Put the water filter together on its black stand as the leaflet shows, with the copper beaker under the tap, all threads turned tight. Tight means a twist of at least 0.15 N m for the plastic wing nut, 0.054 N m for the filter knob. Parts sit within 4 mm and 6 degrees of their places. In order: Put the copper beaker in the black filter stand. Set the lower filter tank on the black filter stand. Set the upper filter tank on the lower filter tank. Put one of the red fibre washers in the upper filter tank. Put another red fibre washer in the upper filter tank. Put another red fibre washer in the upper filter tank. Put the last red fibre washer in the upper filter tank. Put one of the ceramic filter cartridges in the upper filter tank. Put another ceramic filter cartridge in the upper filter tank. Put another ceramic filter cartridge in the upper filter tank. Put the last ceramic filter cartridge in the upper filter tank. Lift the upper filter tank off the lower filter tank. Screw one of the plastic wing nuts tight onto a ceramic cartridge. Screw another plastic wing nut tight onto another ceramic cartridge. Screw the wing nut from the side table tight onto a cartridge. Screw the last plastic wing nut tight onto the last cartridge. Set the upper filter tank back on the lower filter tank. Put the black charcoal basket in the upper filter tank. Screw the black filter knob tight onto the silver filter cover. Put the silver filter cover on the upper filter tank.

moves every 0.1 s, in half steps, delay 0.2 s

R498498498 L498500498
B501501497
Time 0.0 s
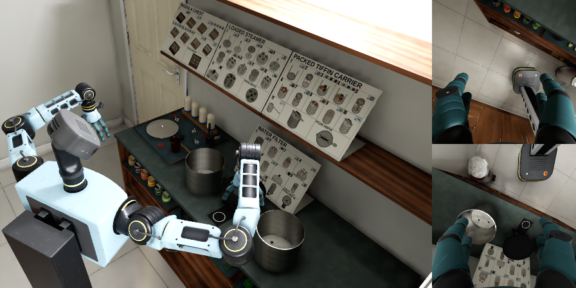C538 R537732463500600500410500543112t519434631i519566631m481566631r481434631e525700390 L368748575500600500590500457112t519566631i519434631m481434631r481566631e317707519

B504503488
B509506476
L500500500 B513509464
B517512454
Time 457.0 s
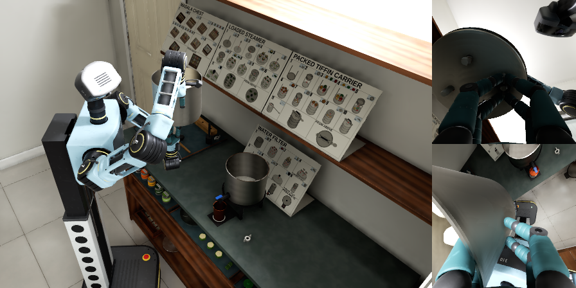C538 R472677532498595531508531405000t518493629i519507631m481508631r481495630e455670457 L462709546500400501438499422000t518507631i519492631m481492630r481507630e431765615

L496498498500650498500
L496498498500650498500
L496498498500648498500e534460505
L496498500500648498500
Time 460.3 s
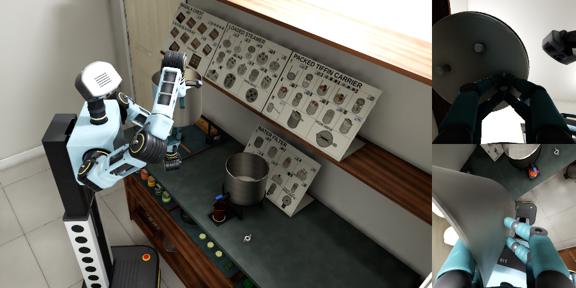C538 R472677532499595530508530405000t518493629i519507631m481508631r481495630e455670457 L462710546500400502421499438000t518507631i519492631m481492630r481507630e433763615

L496506500500410500500
L496504498500410502500
L496504500500412502500
L496504500500412502500e474520487
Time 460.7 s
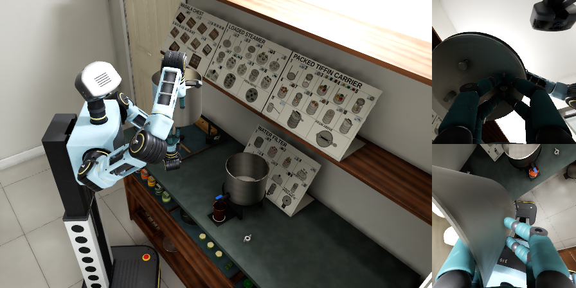C538 R472677532498595530508530405000t518493629i519507631m481508631r481495630e455670457 L461709546499400501462499408000t518507631i519492631m481492630r481507630e429767614

L496504500500412502500
L496504500500410502500
L496504500500410502500
L496504500500410502500
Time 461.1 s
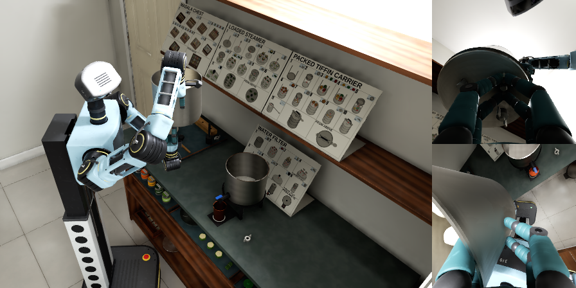C538 R472677532498595530508530405000t518493629i519507631m481508631r481495630e455670457 L461709546499400502512498401000t518507631i519492631m481492630r481507630e425770611

L496504500500410502500
L496504498500410502500
L496504498500410502500e471518477
L496504500500410502500i499523487m499521488r499478487
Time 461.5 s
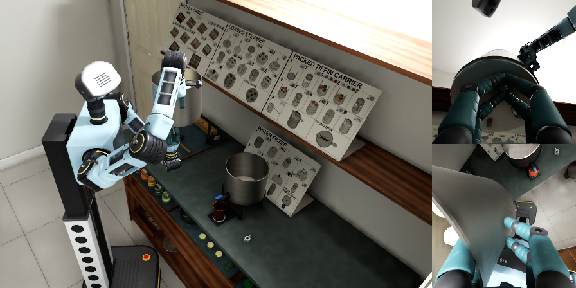C538 R472677532498595530508530405000t518493629i519507631m481508631r481495630e455670457 L462709546499400502559498420000t518507631i519492631m481492630r481507630e420774608

L496504500500410502500
L496504500500412502500
L496504500500410502500
L496504500500420502500
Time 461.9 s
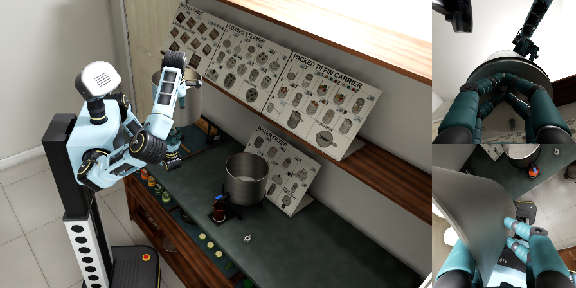C538 R472677532498595530508530405000t518493629i519507631m481508631r481495630e455670457 L461709546499400502591499459000t518507631i519492631m481493630r481507630e415777604

R496490498 L496498498500514500500
hold
Li499525486m499519489r499476486
Lt501486493i499521487m499522487r499479487
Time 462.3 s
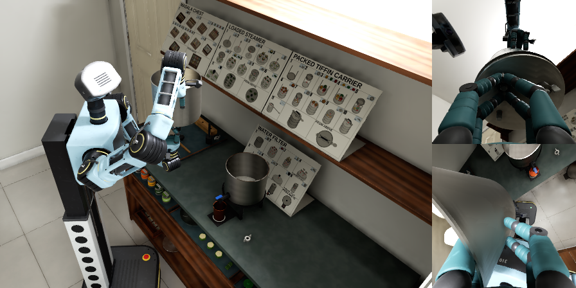C538 R472677532498595530509530405000t518493629i519507631m481508631r481495630e455670457 L461709545500400502600500496000t519506630i519492631m481494630r481508631e410780599

L496500500
Lt501485493i499520488m499523487r499480488
R494490498510498500500 L494500498500494500500
L496500498500478500500
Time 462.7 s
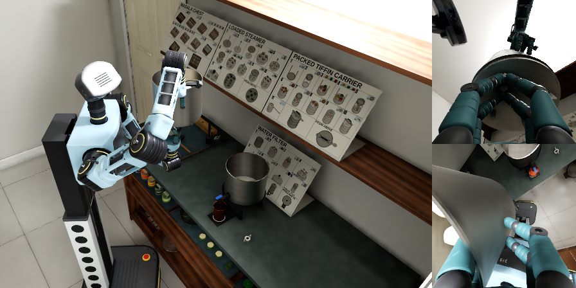C538 R472677532498595530507530405000t518494629i519507631m481508631r481495630e455670457 L462709546500400502597499478000t519508631i519494630m481491630r481506630e412779601

L496500500500462500500
L496500500500454500500
L496500500500458500500i499523487r499479487
L496500500500472500500
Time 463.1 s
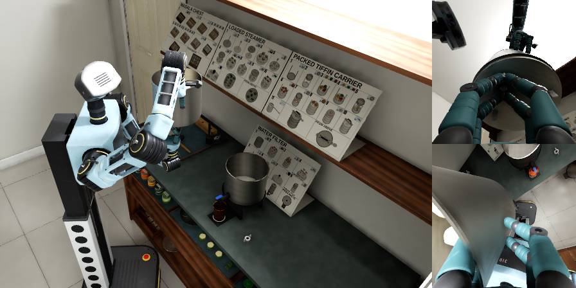C538 R472677532498595530508530405000t518493629i519507631m481508631r481495630e455670457 L461709545500400502599500488000t519507631i519492631m481492630r481506630e411779600

Li499525486m499519489r499476486
hold
hold
Lt500491496i500521490m500515492r500480490
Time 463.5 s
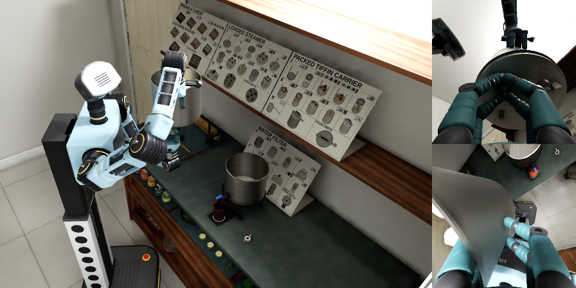C538 R472677532498595530509530405000t518493629i519507631m481508631r481495630e455670457 L461709545499400501600500506000t519505630i519491631m481495629r481509631e409780598

Lt500497499i500508497m500506498r500492497
Lt500501500i500499500m500499500r500501500
Lt500503500i500497500m500497500r500503500
Lt500505500i500496500m500495500r500505500
Lt500513500i500490499m500487500r500511499
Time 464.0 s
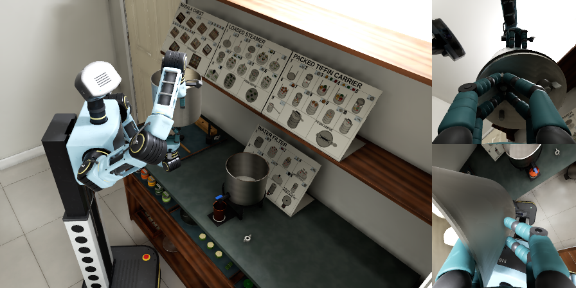C538 R472677532498595530509530405000t518493629i519507631m481508631r481495630e455670457 L461709546500400501600500506000t519506631i519489632m481493630r481510631e409780598

Lm500489501r500509500
Li500495499r500505500
hold
hold
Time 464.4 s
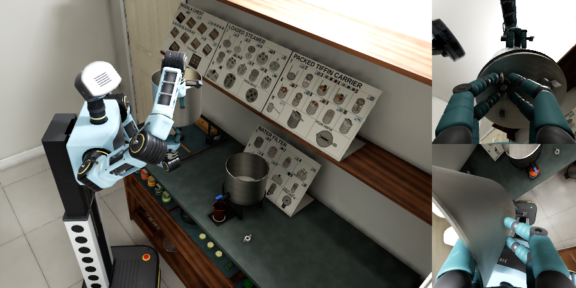C538 R472677532498595530508530405000t518493629i519507631m481508631r481495630e455670457 L462709546500400501600500507019t519516631i519481631m481484630r481519631e409780598

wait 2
L496508498
L496522498e502498506
L496540498
L496550500
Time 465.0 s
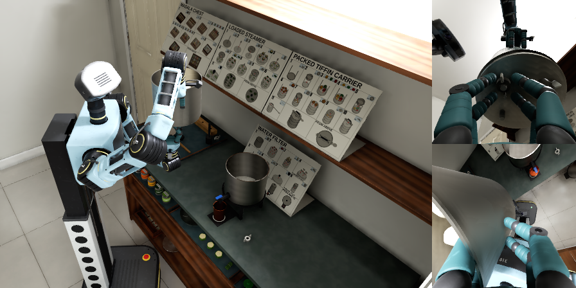C538 R472677532498595530508530405000t518493629i519507631m481508631r481495630e455670457 L462710545500400501600500507023t519519631i519480631m481481631r481520631e409780598

L496550500
L496540500
L496524500
hold
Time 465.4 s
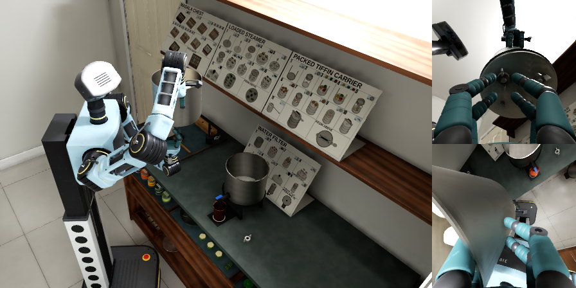C538 R472677532498595530508530405000t518493629i519507631m481508631r481495630e455670457 L462717545500400501600500507023t519519631i519480631m481481631r481520631e408780599

hold
hold
hold
B501498500
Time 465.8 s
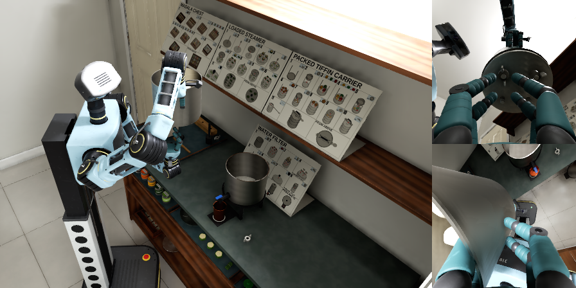C538 R472677532498595530508530405000t518493629i519507631m481508631r481495630e455670457 L462721546500400501600500507023t519519631i519480631m481481631r481520631e407780599

B504491500
B508481500
B512470500
B515461500
B519453500
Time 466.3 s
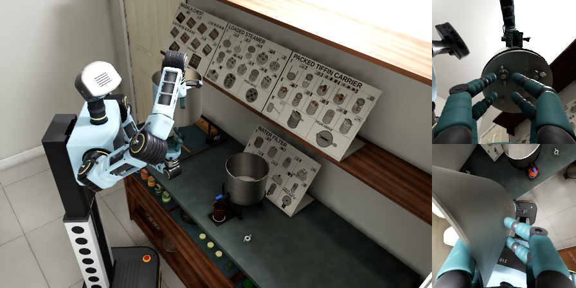C538 R473677531498595530509530405000t518493629i519507631m481508631r481495630e457670454 L463720544499400502600499507023t519519631i519480631m481481631r481520631e409780595

R496492490 L496498492 B522446500
B525440500
B526437501
B527435501
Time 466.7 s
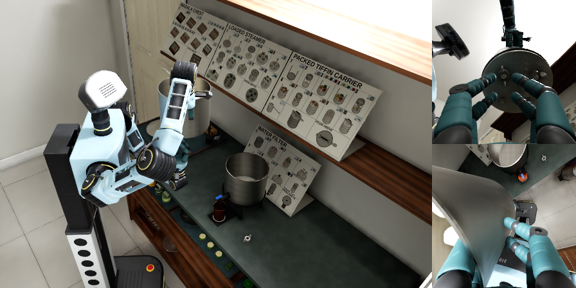C538 R483677511498595530508531405000t518493629i519507631m481508631r481495630e466671435 L472721524500400501600500507023t519519631i519480631m481481631r481520631e418780577

B526435500
B526435500
B525439500
R494490500508500500500 B523443500
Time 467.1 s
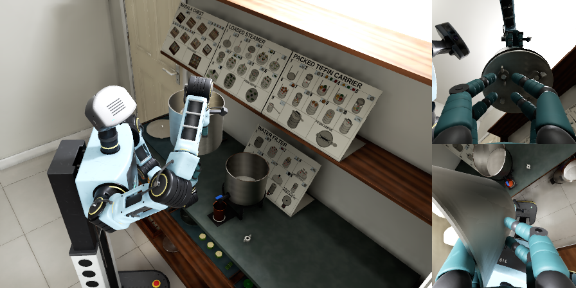C538 R496677486498595530508530405000t518493629i519507631m481508631r481495630e479670410 L485721499500400502600500507023t519519631i519480631m481481631r481520631e431780552

B520450500
B518457500
B514466500
B510475500
